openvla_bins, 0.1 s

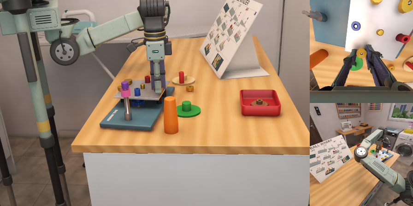R 11 -53 1123, 7 92 39, 3 -40 92, 26. Base. Camera 473, -6 -92 -40

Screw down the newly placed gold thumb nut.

128 128 128 131 170 146 38 128 128 128
